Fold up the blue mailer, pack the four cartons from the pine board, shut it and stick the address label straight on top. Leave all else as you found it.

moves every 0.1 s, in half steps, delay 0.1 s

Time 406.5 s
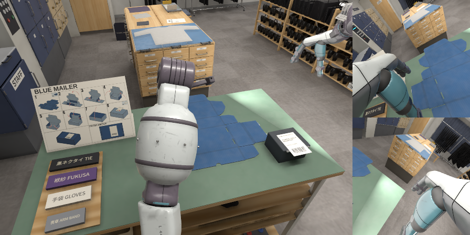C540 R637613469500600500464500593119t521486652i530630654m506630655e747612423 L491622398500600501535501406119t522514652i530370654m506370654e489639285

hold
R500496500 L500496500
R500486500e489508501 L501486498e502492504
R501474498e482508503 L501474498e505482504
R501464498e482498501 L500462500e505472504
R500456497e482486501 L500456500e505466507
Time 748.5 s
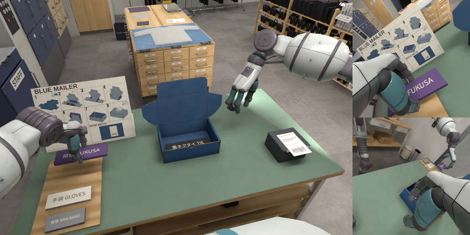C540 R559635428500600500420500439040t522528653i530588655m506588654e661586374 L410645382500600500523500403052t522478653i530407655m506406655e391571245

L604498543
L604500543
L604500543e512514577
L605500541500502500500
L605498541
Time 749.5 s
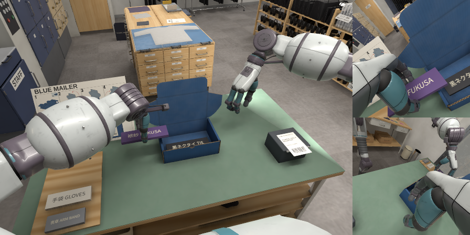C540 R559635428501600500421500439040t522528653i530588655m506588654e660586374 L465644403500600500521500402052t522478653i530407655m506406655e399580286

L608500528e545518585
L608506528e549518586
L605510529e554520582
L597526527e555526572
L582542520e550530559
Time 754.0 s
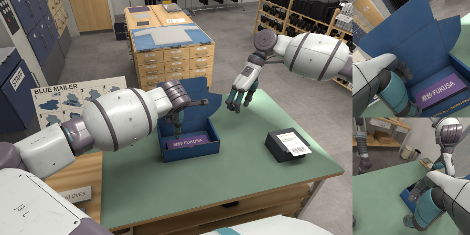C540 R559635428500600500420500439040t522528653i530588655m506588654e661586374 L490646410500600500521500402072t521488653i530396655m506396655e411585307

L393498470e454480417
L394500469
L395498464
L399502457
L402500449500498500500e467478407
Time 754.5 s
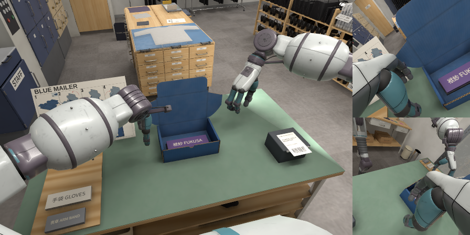C540 R559635428500600500420500439040t522528653i530588655m506588654e661586374 L462645401500600500521500402071t521488653i530396655m506396655e399581284

L404498443e473474409
L409500437e477474404
L412502434
L414500431500498500500
L414502431
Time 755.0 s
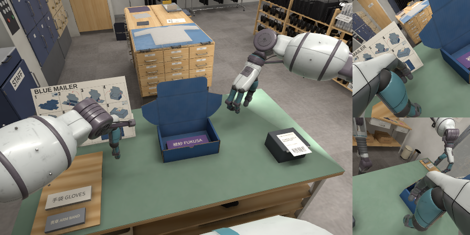C540 R559635428500600500420500439040t522528653i530588655m506588654e660586374 L437645385500600500522500402071t521488653i530396655m506396655e392575259

L414498431
L414500431
L416502429498498499500
L414508431
L418524433
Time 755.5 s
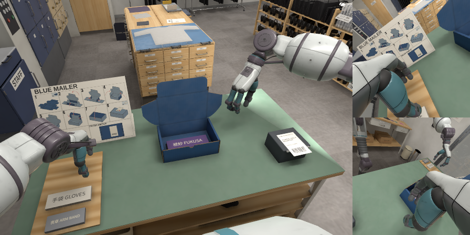C540 R559635428500600500420500439040t522528653i530588655m506588654e660586374 L415645367500600500523500403071t521488653i530396655m506396655e391568234

L424542438
L438566450
L452578461500498500500
L474556479
L491520492
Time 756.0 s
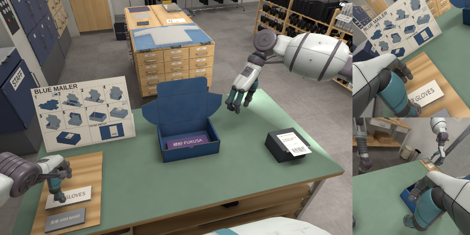C540 R559635428500600500420500439040t522528653i530588655m506588654e661586374 L398660353501600500524500403071t521488653i530396655m506396655e392564221

hold
hold
hold
hold
L500530500t500496500i500503500m500504500
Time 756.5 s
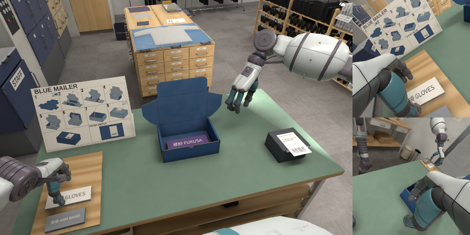C540 R559635428500600500420500439040t522528653i530588655m506588654e660586374 L398661353500600500524500403071t521488653i530396655m506396655e393564221

L500554500t500494500i500504500m500502500
L501552498t500499500i500501500
L498532499t500498500i500502500m500502500
L498522499t500501500i500501500m500501500
L501518498i500501500
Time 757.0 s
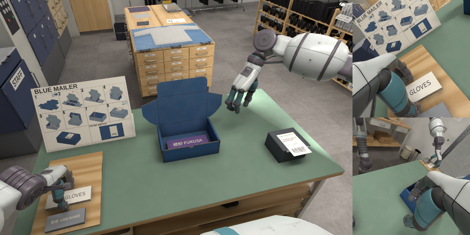C540 R559635428500600500420500439040t522528653i530588655m506588654e660586374 L398671353500600500524500403064t521484653i530400655m506400655e392567224

L502510501
L500504500
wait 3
Lt500497500i500503500m500504500
Lt500495500i500505500m500505500
Lm500505500
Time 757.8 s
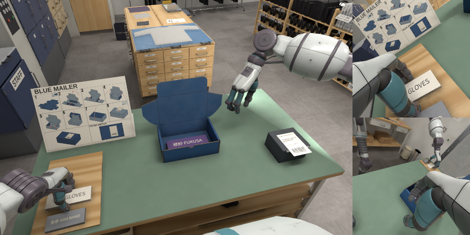C540 R559635428500600500420500439040t522528653i530588655m506588654e660586374 L398672353500600500524500403064t521484653i530400655m506400655e392567225

Lt500496500i500505500m500505500
Lt500496500i500505500m500505500
Li500505500m500505500
Lt500501500i500505500m500500499
Lt500497499i500503499m500502499
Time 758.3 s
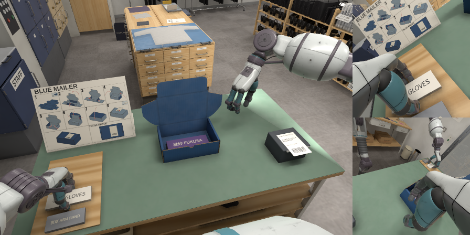C540 R559635428500600500420500439040t522528653i530588655m506588654e660586374 L398672353500600501524500403054t521479653i530405655m506405655e392567225

Lt501486498i500509499m500505499
Lt502476496i500514498m500508499
L500494500t502474495i499517497m500509498
L500480500t501475495i499518497m500511498
L500458500i499518496
L500440500
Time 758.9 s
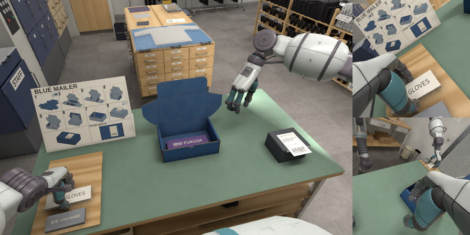C540 R559635428500600500420500439040t522528653i530588655m506588654e660586374 L398671353500600500524500403050t522477653i530407655m505407655e392567224

L500446500t501474494
L500472500
hold
hold
hold
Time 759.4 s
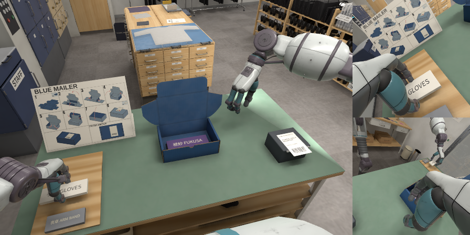C540 R559635428500600500420500439040t522528653i530588655m506588654e660586374 L398661353500600500524500403049t521477653i529408654m505407655e393564221

L500498500
hold
L501496498
hold
hold
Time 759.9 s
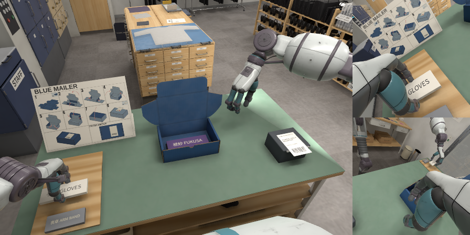C540 R559635428500600500420500439040t522528653i530588655m506588654e660586374 L398661353500600500524500403049t521477653i529408654m505407655e393564221

hold
L516462513
L533426529
L553420546
L568440555499502502500
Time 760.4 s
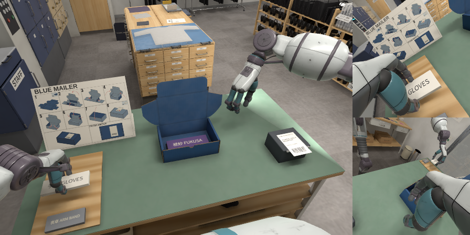C540 R559635428500600500420500439040t522528653i530588655m506588654e660586374 L402651356500600500524500403049t521477653i529408654m505407655e392564221

L576462564
L580478570500502500500e491524578
L581492571e493520585
L586492575
L589496575500502500500
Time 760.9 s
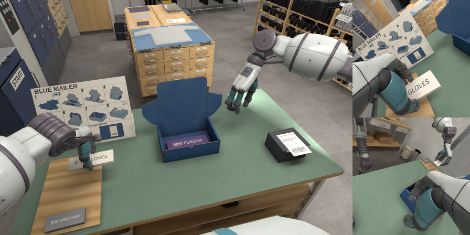C540 R559635428501600500420500439040t522528653i530588655m506588654e660586374 L423644373500600500523500403049t521477653i529408654m505407655e391569237

L586502569
L583500569500502500500
L584500568
L586500565502502501500
L590500560e524518594
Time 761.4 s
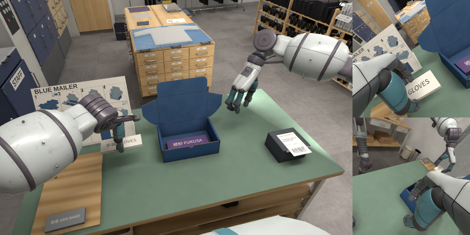C540 R559635428501600500420501439040t522528653i530588655m506588654e661586374 L445644392500600499522499402049t521477653i529408654m505407655e393576263

L592500554e527514591
L596498550500502500500e531514592
L598502544e534520589
L602500539e537518584
L604500533e541518582
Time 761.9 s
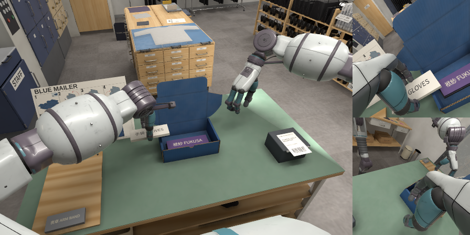C540 R559635428501600500420500439040t522528653i530588655m506588654e661586374 L470644405500600499521499402049t521477653i529408654m505407655e400580288

L604500530e544516582
L604506527e548518580
L601508528502500501500e552518578
L594526524e553524568
L580546519e548532555
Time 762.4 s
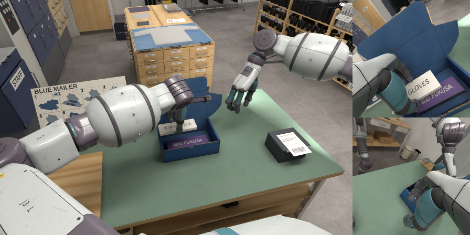C540 R559635428500600500420500439040t522528653i530588655m506588654e661586374 L497645413500600500521500402049t521477653i529408654m505407655e413585310

L547532512
L515512504
hold
hold
L500498500t500474494i501516497m501510497
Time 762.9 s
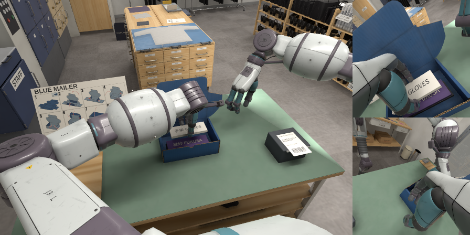C540 R559635428500600500421500439040t522528653i530588655m506588654e660586374 L505651415500600500521500402049t521477653i529408654m505407655e420589317

hold
hold
L500502503
hold
L500500500
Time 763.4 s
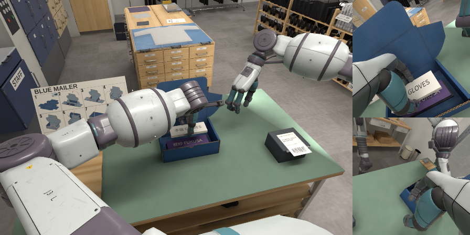C540 R559635428500600500420500439040t522528653i530588655m506588654e660586374 L506651415500600500521500402049t520477653i531408655m506407655e420589317

hold
hold
L500524500
L500548500t503474494i499516497
L501564498
L500558500e504524498
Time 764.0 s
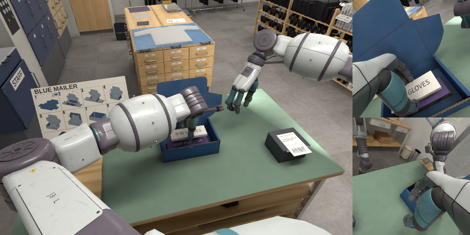C540 R559635428500600500420500439040t522528653i530588655m506588654e660586374 L506657415500600500521500402049t520477653i530408655m506407655e420592317

L500550500e504516498
L500536500t501480496i500512498m500508498
L500518500t500493499i500504499m500503499
Lt500501500i500499500m500499500
hold
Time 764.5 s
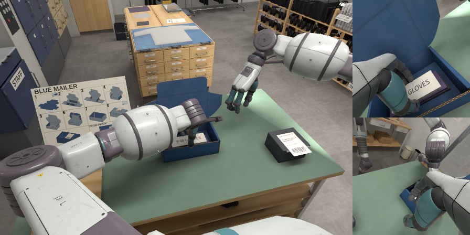C540 R559635428500600500420500439040t522528653i530588655m506588654e660586374 L506667415500600500521500402051t521478653i530407654m506407655e422597317

Li500499500m500499500
Lt500499500m500499500
Lt500502500i500497500m500497500
Lt500506500i500493500m500493500
Lt500509500i500491500m500492500
Lt500506500i500494500m500495500
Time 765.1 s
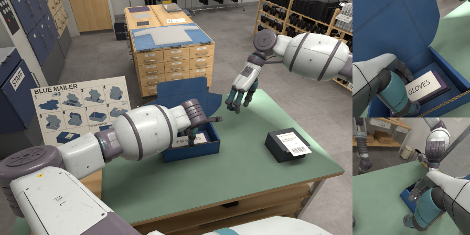C540 R559635428500600500420500439040t522528653i530588655m506588654e660586374 L506667415500600500521500402062t521483653i530401655m506400655e422597316

Li500498500
Lt501500500
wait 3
Lm500499499
L497500500
hold
L498500499
hold
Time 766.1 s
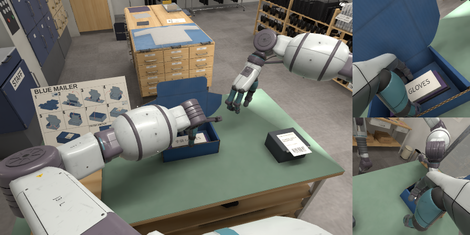C540 R559635428500600500420500439040t522528653i530588655m506588654e660586374 L506667415500600500521500402070t521487653i530397655m506397654e421597316

hold
L501474498m500500501
L498444496
L487416494e479456494
L469410490e470450483
L441424483e457454460
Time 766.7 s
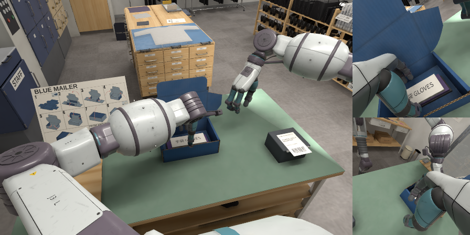C540 R559635428500600500420500439040t522528653i530588655m506588654e660586374 L504657414500600500521500402070t522487653i530397655m506397655e419592316

L414452476e448466437
L398476474e444474423
L392494472e447480419
L393500470e451484414
L394498469e457482414
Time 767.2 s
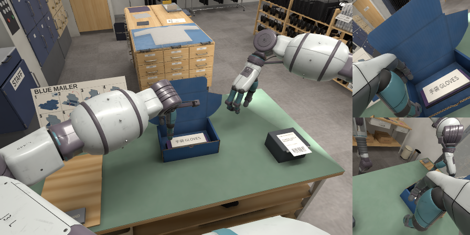C540 R559635428500600500420500439040t522528653i530588655m506588654e661586374 L483646408500600500521500402070t522487653i530397655m506397655e406584300

L398500461e460480413
L400500452e462480407
L408500441498498499500e466478405
L414500431
L423502420500498500500
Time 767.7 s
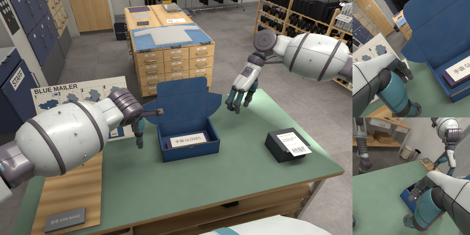C540 R559635428500600500420500439040t522528653i530588655m506588654e661586374 L456645397500600500521500402070t522487653i530397655m506397655e396578276

L429500417500498500500
L434498413500498500500
L434500410
L432500412498498499500
L432500412498498499500
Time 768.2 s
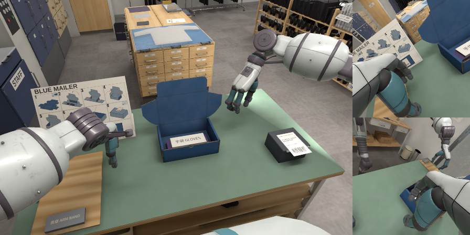C540 R559635428500600500420500439040t522528653i530588655m506588654e661586374 L437645375500600501522501403070t522487653i530397655m506397655e391572247

L434500413498498499500
L435500412
L434502410498498499500
L434506413500498500500
L434524416e524474414
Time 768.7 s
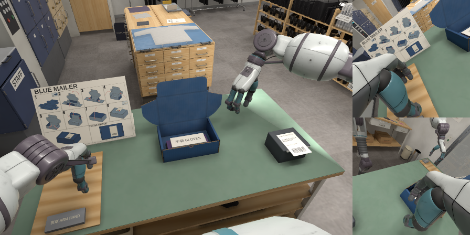C540 R559635428500600500420500439040t522528653i530588655m506588654e661586374 L420645351500600500524500403070t522487653i530397655m506397655e393563218

L438542424498498499500
L447566439498496499500
L457578455
L476556476
L491520492
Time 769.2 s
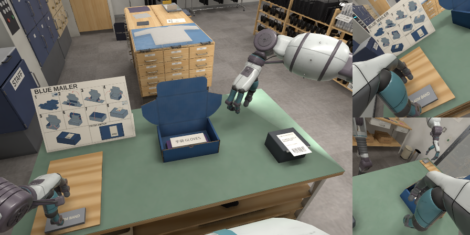C540 R559635427500600500420500439040t522528653i530588655m506588654e661586374 L405658333500600500526500403070t522487653i530397655m506397655e397558204

hold
hold
hold
hold
L497530500t500497500i500504500m500504500
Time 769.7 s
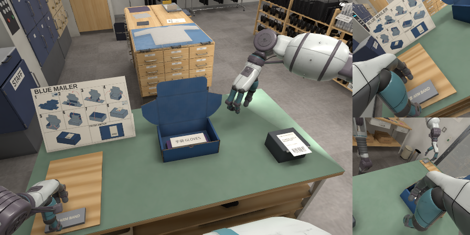C540 R559635428500600500420500439040t522528653i530588655m506588654e661586374 L404661332500600500526500403070t522487653i530397655m506397655e397557204

L494556501t500494500m500502500
L496554499t500499500i500501500
L497532500t500498500i500502500m500502500
L500520500t500501500i499500500m500501500
L501516498i500501500
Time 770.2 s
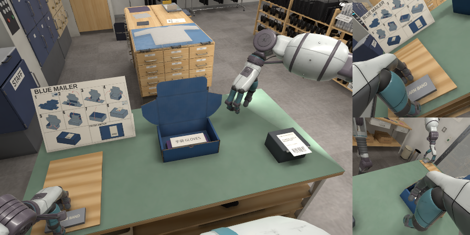C540 R559635428501600500420500439040t522528653i530588655m506588654e661586374 L402670333501600500526499403064t522484653i530400655m506399655e396560208

L501512498
hold
L500502500
hold
Lt500499500i500502500m500502500
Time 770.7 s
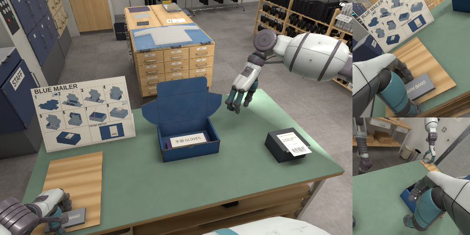C540 R559635428500600500420500439040t522528653i530588655m506588654e661586374 L403672332500600500526500403063t522484653i530401655m506400655e396560209

Lt500495500i500505500m500505500
hold
Lt500495500i500505500m500505500
Lt500496500i500505500m500505500
Lt500496500i500505500m500505500
Lt499496500i500505500m500505500
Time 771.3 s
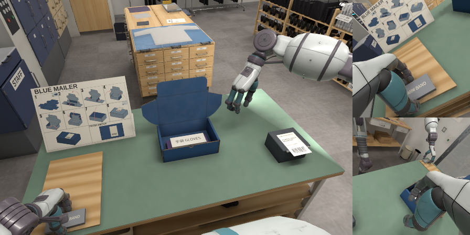C540 R559635428500600500420500439040t522528653i530588655m506588654e661586374 L403672333500600500526500403052t522478653i530405655m506407655e396560209

Lt499501500i500506500m500500499
Li500506500m500499500
Li500506500
Li500507500
Lt500494499i500505499m500502499
Lt501484497i500510497m500505498
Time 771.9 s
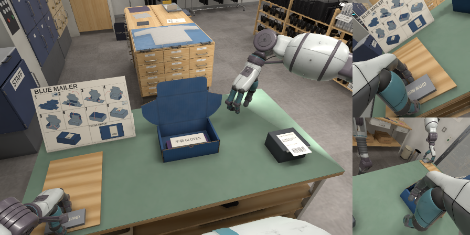C540 R559635428500600500420500439040t522528653i530588655m506588654e661586374 L403672333500600500526500403051t521479653i530409655m506407655e396560209

Lt502474495i500516496m500508498
L500500500t503474495i499518496m500508498
L500486500i499519496m500509498
L500470500t502475495
L500448500
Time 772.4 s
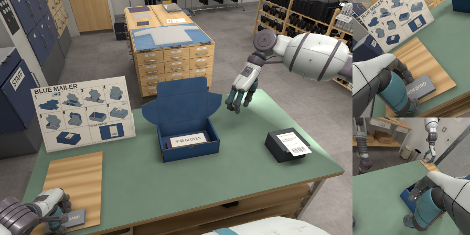C540 R559635428500600500420500439040t522528653i530588655m506588654e661586374 L403671332500600500526500403046t521476653i530410655m506409654e396560208

L502440501t502474494e509490473
L500458500
L500484500
hold
hold
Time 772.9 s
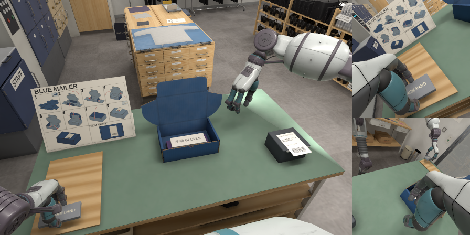C540 R559635428500600500420500439040t522528653i530588655m506588654e661586374 L403661332500600500526500403046t521476653i529411655m505410654e397558204

L516460518
L535422536
L553416558
L563438572500502500500
L567464585
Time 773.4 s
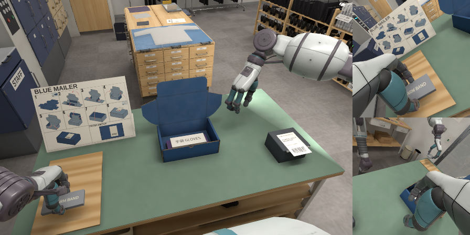C540 R559634427500600500421500439040t522528653i530588655m506588654e660586374 L409649339500600500526500403046t521476653i529411655m505410654e396558206

L569482592500504500500
L570494595
L571498593
L572500592500502500500
L571500593e497534616
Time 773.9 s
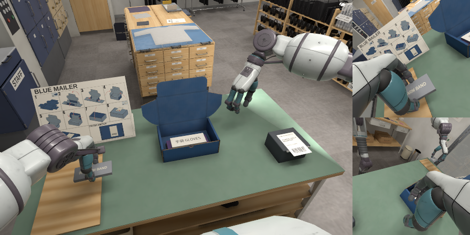C540 R559635428501600500420501439040t522528653i530588655m506588654e660586374 L427644362501600500524499403046t521476653i529411655m505410654e391567231

L569500592502502501500e504526619
L569500592
L575500589502502501500
L579500584
L586500578502504501500
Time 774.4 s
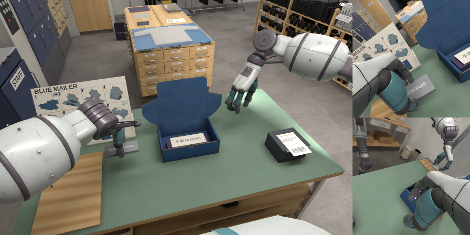C540 R559635428501600500420501439040t522528653i530588655m506588654e660586374 L446644387500600499522499403046t521476653i529411655m505410654e393575262

L591500571e531522605
L597500561e535516603
L604498553e539516598
L607498543e544518592
L610500535e546518589
